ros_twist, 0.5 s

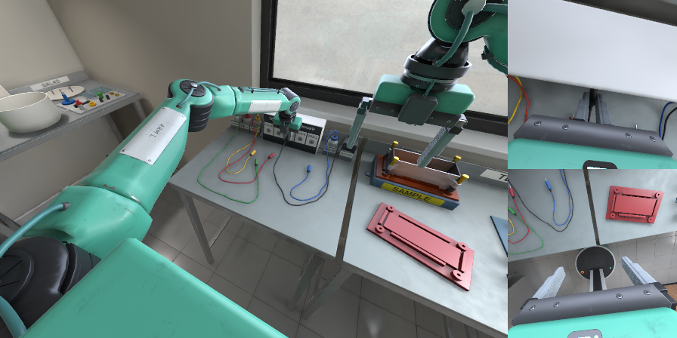R 497 -45 1207, 0 0 -100, 0 -100 0, 110. L 852 248 932, 33 0 -94, 1 -100 0, 13. Camera 128 39 1430, 64 34 -69, 47 -89 0

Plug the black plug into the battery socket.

right_twist: {linear: {x: -0.001, y: 0.000, z: 0.000}, angular: {x: 0.00, y: 0.00, z: 0.00}}
right_gripper: {position: 0.110}
left_twist: {linear: {x: 0.022, y: -0.001, z: -0.001}, angular: {x: 0.00, y: 0.00, z: 0.00}}
left_gripper: {position: 0.000}
